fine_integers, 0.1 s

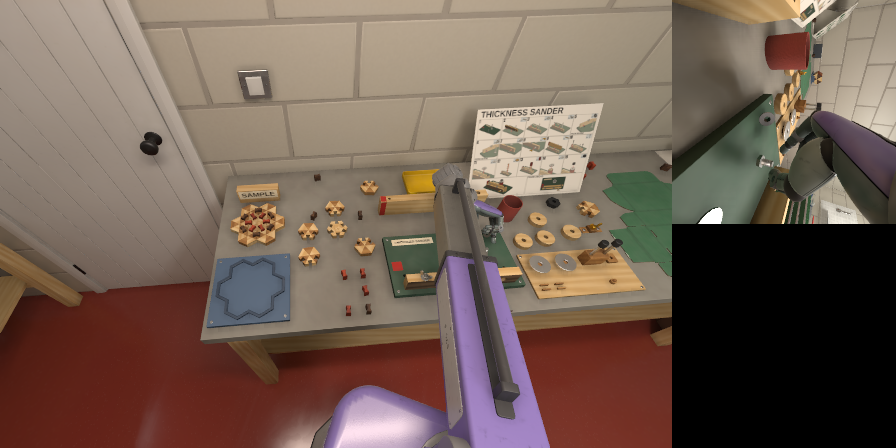R 672 -57 60, -64 -37 -67, 49 -87 1, 10, tips 15 27 122, 16 68 122, 6 36 87, -9 31 78, -18 32 71. Base. Camera 27 196 831, 57 20 -80, 33 -94 0
67155,-5684,5960,26025,6851,-11528,1007,1533,2716,12168,1551,6816,12245,620,3631,8704,-868,3145,7842,-1834,3224,7052,0,0,0

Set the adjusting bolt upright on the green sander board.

66592,-5890,4968,26290,6484,-11678,1035,1536,2702,12170,1545,6848,12246,612,3675,8694,-878,3125,7837,-1749,3276,7057,5,-18,1
